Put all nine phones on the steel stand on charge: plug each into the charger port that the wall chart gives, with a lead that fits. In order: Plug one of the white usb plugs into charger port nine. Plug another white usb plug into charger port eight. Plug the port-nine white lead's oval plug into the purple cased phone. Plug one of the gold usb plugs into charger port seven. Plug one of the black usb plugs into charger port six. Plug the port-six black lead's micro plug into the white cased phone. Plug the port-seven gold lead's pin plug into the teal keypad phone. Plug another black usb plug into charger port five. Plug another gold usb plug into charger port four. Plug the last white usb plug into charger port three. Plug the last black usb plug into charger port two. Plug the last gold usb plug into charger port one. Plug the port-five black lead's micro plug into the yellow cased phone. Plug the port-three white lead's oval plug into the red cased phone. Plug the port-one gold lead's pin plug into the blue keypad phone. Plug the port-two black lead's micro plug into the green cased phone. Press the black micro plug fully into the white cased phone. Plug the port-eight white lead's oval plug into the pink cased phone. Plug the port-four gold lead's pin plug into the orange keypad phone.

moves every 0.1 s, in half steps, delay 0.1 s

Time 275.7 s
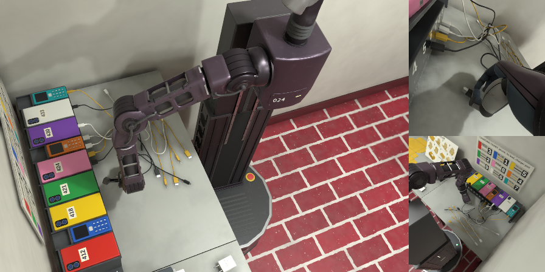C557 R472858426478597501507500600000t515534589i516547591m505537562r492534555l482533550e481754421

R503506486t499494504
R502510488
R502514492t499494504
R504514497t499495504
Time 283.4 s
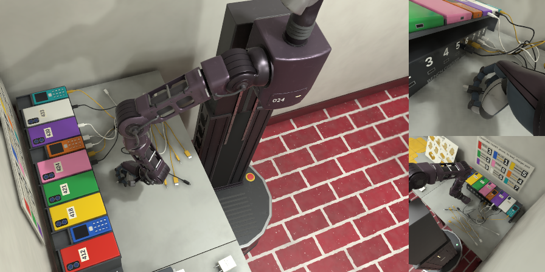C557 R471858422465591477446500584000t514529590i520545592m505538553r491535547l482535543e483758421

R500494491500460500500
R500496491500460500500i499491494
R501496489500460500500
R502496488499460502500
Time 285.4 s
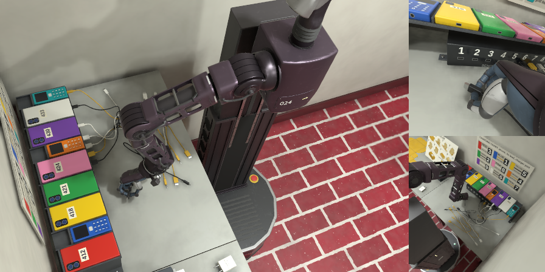C557 R482857405495590457401500511000t515529590i516545592m505538553r492536547l482535543e492756415

B529526528
B518516518
hold
hold
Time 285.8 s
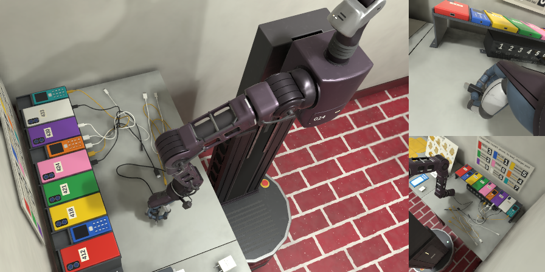C557 R505856387498591458400499502000t515529590i516545592m505538553r492536547l482535543e512756399

hold
hold
R510496497
hold
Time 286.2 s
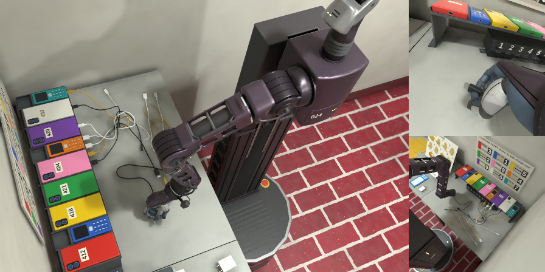C557 R503857388499590457400500502000t515529590i516545592m505538553r492536547l482535543e511756399

hold
hold
hold
hold
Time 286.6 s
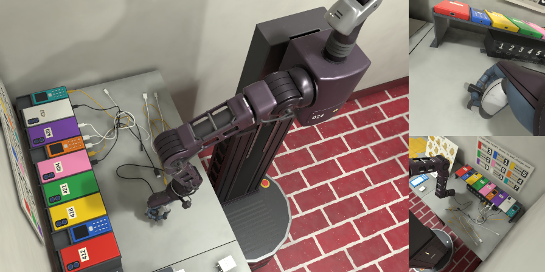C557 R503857388499590457400500502000t515529590i516545592m505538553r492536547l482535543e511755399

hold
hold
hold
hold
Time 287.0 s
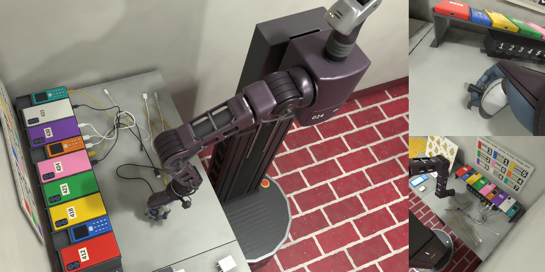C557 R503856388499590457400500502000t515529590i516545592m505538553r492536547l482535543e511756399

hold
hold
hold
hold
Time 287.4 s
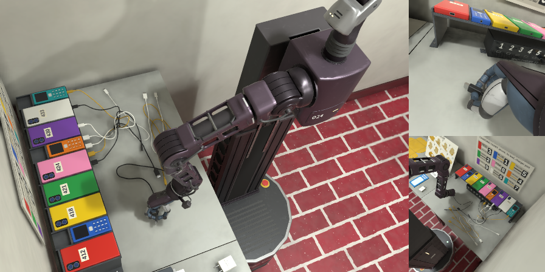C557 R503857388499590457400500502000t515529590i516545592m505538553r492536547l482535543e511756399

hold
hold
hold
hold
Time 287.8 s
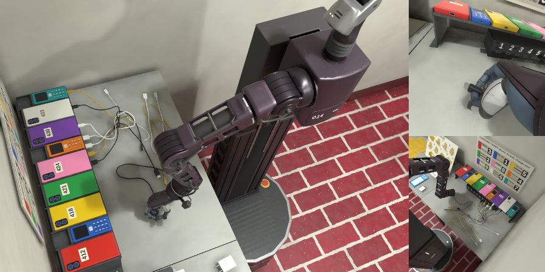C557 R503857388499590457400500502000t515529590i516545592m505538553r492536547l482535543e511756399

hold
hold
hold
hold
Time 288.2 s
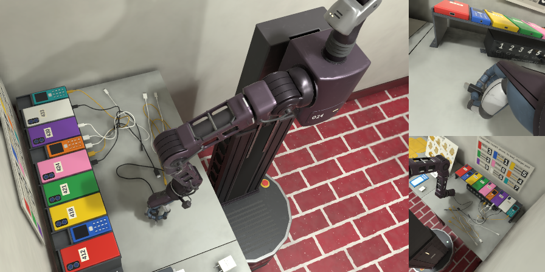C557 R503857388499590457400500502000t515529590i516545592m505538553r492536547l482535543e511756399

hold
hold
hold
hold
